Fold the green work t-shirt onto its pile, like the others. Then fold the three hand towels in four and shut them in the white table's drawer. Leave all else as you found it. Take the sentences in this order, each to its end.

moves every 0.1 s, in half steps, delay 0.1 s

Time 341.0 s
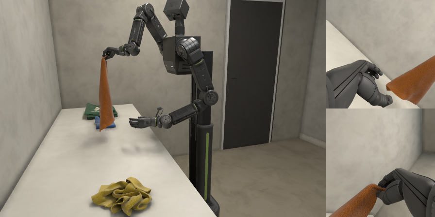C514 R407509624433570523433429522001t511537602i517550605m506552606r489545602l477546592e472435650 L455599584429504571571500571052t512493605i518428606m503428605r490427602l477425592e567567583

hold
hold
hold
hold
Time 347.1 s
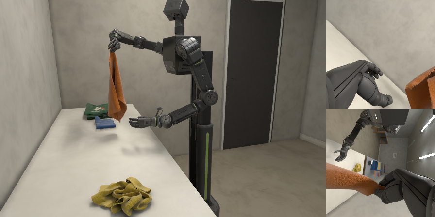C514 R415497628455564437577491437000t518539602i517552606m505549606r489544602l477546592e452481733 L455599584429504571571500571052t512493605i518428606m503428605r490427602l477425592e567567583

R502494502497472517500
R502496500499478515500
R504496499498484511500
R504498499499490506500
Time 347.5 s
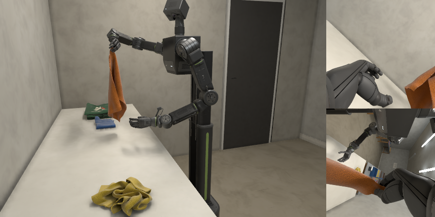C514 R416496629460558429586498450000t518539602i517553606m505549606r489544602l477546592e450482731 L455599584429504571571500571052t512493605i518428606m503428605r490427602l477425592e567567583

hold
hold
hold
hold
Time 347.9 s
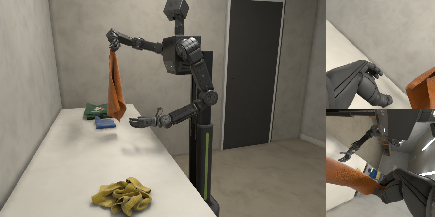C514 R416496629461557428588500452000t518539602i517553606m505549605r489544602l477546592e449483731 L455599584429504571571500571052t512493605i518428606m503428605r490427602l477425592e567567583

hold
R504498497
R505498495
hold
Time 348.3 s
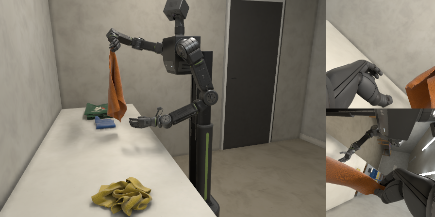C514 R416496629461558428588500452000t518539602i517553606m505549605r489544602l477546592e449483731 L455599584429504571571500571052t512493605i518428606m503428605r490427602l477425592e567567583

hold
hold
hold
hold
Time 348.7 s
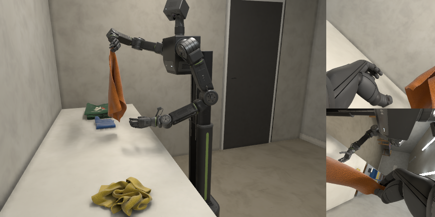C514 R416496628461558428588500452000t518539602i517553606m505549605r489544602l477546592e449483730 L455599584429504571571500571052t512493605i518428606m503428605r490427602l477425592e567567583

hold
hold
hold
hold
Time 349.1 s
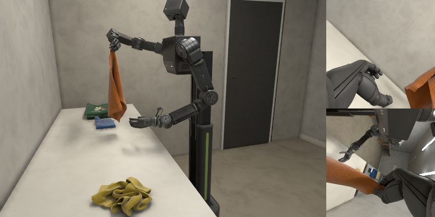C514 R416496628461558428588500452000t518539602i517553606m505549605r489544602l477546592e449483730 L455599584429504571571500571052t512493605i518428606m503428605r490427602l477425592e567567583

hold
hold
hold
hold
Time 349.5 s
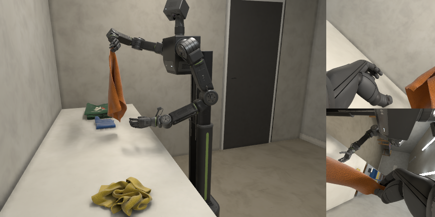C514 R416496628461558428588500452000t518539602i517553606m505549605r489544602l477546592e449483730 L455599584429504571571500571052t512493605i518428606m503428605r490427602l477425592e567567583

hold
hold
hold
hold
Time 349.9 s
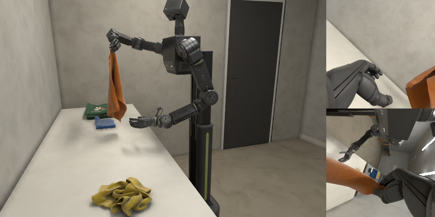C514 R416496628461558428588500452000t518539602i517553606m505549605r489544602l477546592e449483730 L455599584429504571571500571052t512493605i518428606m503428605r490427602l477425592e567567583

hold
hold
hold
hold
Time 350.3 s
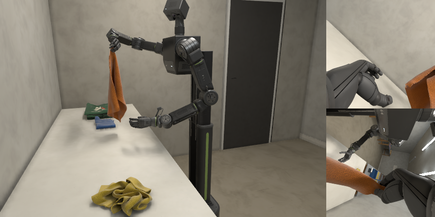C514 R416496628461558428588500452000t518539602i517553606m505549605r489544602l477546592e449483730 L455599584429504571571500571052t512493605i518428606m503428605r490427602l477425592e567567583

hold
hold
hold
hold
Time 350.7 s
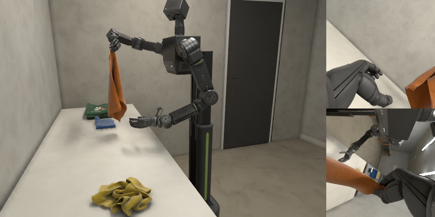C514 R416496628461558428588500452000t518539602i517553606m505549605r489544602l477546592e449483730 L455599584429504571571500571052t512493605i518428606m503428605r490427602l477425592e567567583

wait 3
L502498498
R503498495 L500496498
R502498489 L495494497500498500500t500501500
R502498479 L491492494500494500500
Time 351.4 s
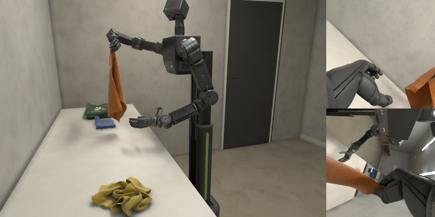C514 R416496628461558428588500452000t518539602i517553606m505549605r489544602l477546592e449483730 L455599584429504571571500571052t512493605i518428606m503428605r490427602l477425592e567567583

R501498471 L486488492500492500500m500499500
R501498463 L482484489500488502500
R500498457 L477482488500488502500i500499500r500499500
R499498453 L475480488500486500500
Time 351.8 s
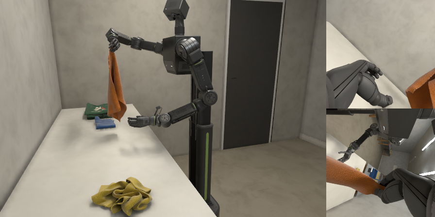C514 R416496624461558428588500452000t518539602i517553606m505549605r489544602l477546592e447482728 L452597583427504568568500573053t512494605i518428606m503428605r490427602l477425592e566567584

R501498451 L475480488500486500500t500501500l500499500
R501498451 L475480488500484500500
R501498451 L473480489500484500500m500499500
R501498451 L473478489500484500500
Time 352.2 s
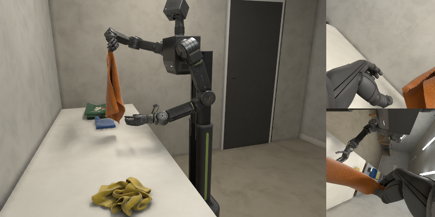C514 R415496616461558428588500452000t518539602i517553606m505549605r489544602l477546592e443481722 L448594581421504562562500579054t512494605i518427606m503427605r490427602l476424591e564568587

R501500453 L473478489500486500500i500499500r500499500e480506514
R500498457 L477482488500486500500e483504509
R501498463 L482484489500488500500e485504507
R503498471 L486486492500490502500e487502507
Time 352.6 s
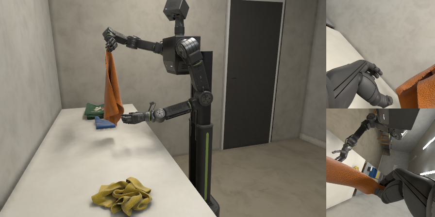C514 R414496608461558428588500452000t518539602i517553606m505549605r489544602l477546592e440480715 L443591579416504555555500584055t512494605i518427606m503426605r490426602l476424592e561569590

R502498479 L489490496e489502504
R504498487
R503498493 L498496498500498500500
L502498500
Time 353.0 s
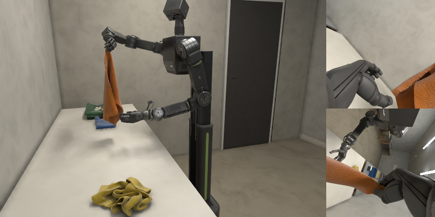C514 R414496604461558428588500452000t518539602i517553606m505549605r489544602l477546592e439480712 L440589578414503551551500586055t512494605i518426606m503426605r490426602l476424592e559569591

hold
hold
hold
hold
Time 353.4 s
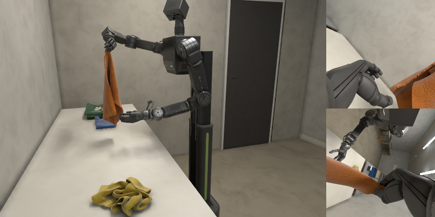C514 R414496604461558428588500452000t518539602i517553606m505549605r489544602l477546592e439480712 L440589578414503551551500586055t512494605i518426606m503426605r490426602l476424592e559569592

hold
hold
L504500497
hold
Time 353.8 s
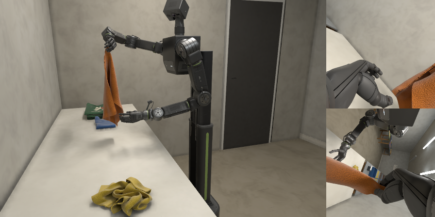C514 R414496604461558428588500452000t518539602i517553606m505549605r489544602l477546592e439480712 L440589578414503551551500586055t512494605i518426606m503426605r490426602l476424592e559569592

hold
hold
hold
hold
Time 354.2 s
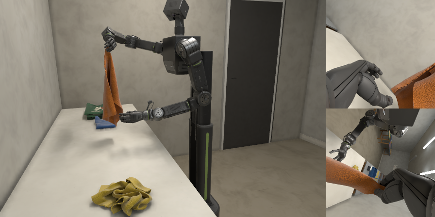C514 R414496604461558428588500452000t518539602i517553606m505549605r489544602l477546592e439480712 L440589577414503551551500586055t512494605i518426606m503426605r490426602l476424592e559569592

hold
hold
hold
hold
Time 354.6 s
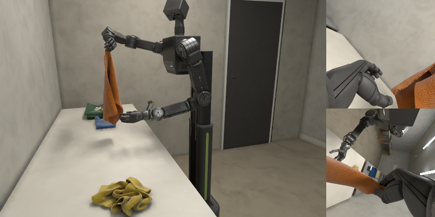C514 R414496604461558428588500452000t518539602i517553606m505549605r489544602l477546592e439480712 L440589577414503551551500586055t512494605i518426606m503426605r490426602l476424592e559569592

hold
hold
hold
hold
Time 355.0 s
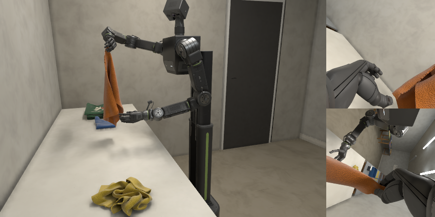C514 R414496604461558428588500452000t518539602i517553606m505549605r489544602l477546592e439480712 L440589577414503551551500586055t512494605i518426606m503426605r490426602l476424592e559569592

hold
hold
hold
hold
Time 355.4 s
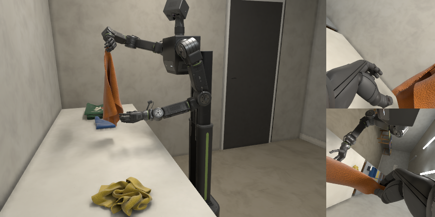C514 R414496604461558428588500452000t518539602i517553606m505549605r489544602l477546592e439480712 L440589577414503551551500586055t512494605i518426606m503426605r490426602l476424592e559569592

hold
hold
hold
hold
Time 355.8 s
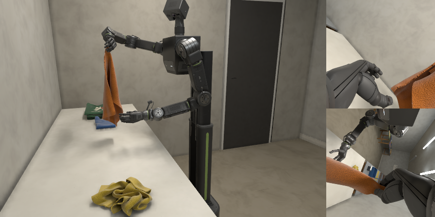C514 R414496604461558428588500452000t518539602i517553606m505549605r489544602l477546592e439480712 L440589577414503551551500586055t512494605i518426606m503426605r490426602l476424592e559569592

hold
L500498502
L495498505
L489498508
L486500511e485506497
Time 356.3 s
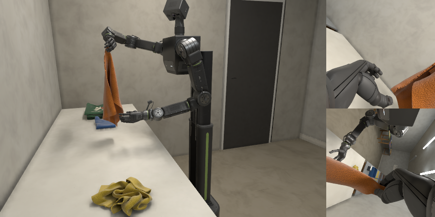C514 R414496604461558428588500452000t518539602i517553606m505549605r489544602l477546592e439480712 L440589578414503551551500586055t512494605i518426606m503426605r490426602l476424592e559569592

L480500514
L476500515i500499500
L472500516i499500500
L471500518i500501500
